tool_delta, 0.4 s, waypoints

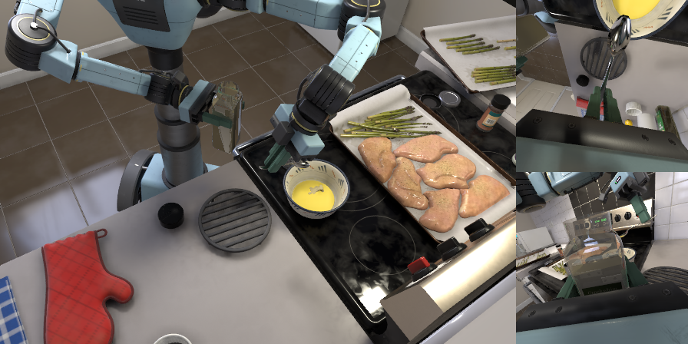R -29 724 730, 92 0 -39, -39 0 -92, 63. L 60 681 541, -42 90 -11, 44 10 -90, 8. Camera 890, 3 79 61, 100 -4 0

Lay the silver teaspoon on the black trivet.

R501499500500500501490 L478480579507533542498
